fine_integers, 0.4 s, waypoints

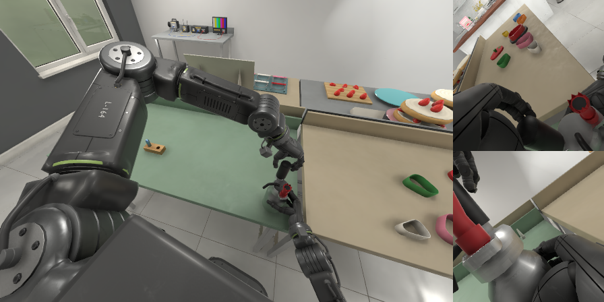R 420 -16 880, 33 92 -20, 94 -34 1, 66, tips 14 0 104, 19 78 105, 5 79 105, -10 79 102, -22 76 91. L 450 -2 1014, 0 1 -100, -37 93 1, 36, tips 12 -15 104, 20 -64 105, 5 -64 105, -8 -34 55, -18 -33 48. Base. Head 27 48. Camera 122 36 1395, 59 30 -75, 45 -89 0
42044,-1573,88036,-16326,-11505,-13357,6583,1362,28,10443,1866,7841,10531,494,7900,10543,-968,7936,10215,-2193,7637,9118,45021,-156,101360,-5862,30837,181,3646,1237,-1474,10450,2006,-6404,10516,537,-6357,10502,-814,-3364,5457,-1837,-3319,4779,0,0,0,4641,8420

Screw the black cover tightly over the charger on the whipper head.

42065,-1577,87749,-16395,-11497,-13321,5223,1123,4913,9145,1593,4750,10224,503,6379,10428,-973,7120,10227,-2183,7363,9198,45008,-280,101442,-19936,24337,69,3643,1220,-1493,10450,2004,-6412,10515,535,-6363,10498,-815,-3379,5487,-1787,-3319,4925,18,-41,1,4632,8421
